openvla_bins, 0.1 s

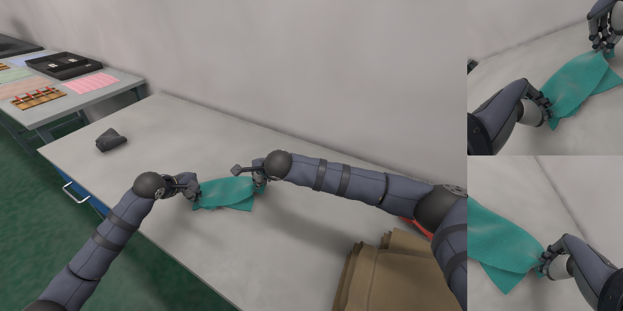R 81 96 696, 0 73 68, -13 -67 73, 2, tips 15 37 125, 21 54 126, 3 53 126, -12 47 122, -27 49 109. L -124 139 686, 25 71 66, -16 70 -69, 2, tips 15 -35 125, 22 -53 126, 4 -51 125, -13 -47 122, -28 -49 110. Base. Head 0 42. Camera 1389, 0 -74 -67

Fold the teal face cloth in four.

126 129 124 128 128 128 0 128 128 128 128 128 128 128 128 128 128 128 128 128 128 128 128 128 128 128 128 128 0 128 128 128 128 128 128 128 128 128 128 128 128 128 128 128 128 128 128 128 128
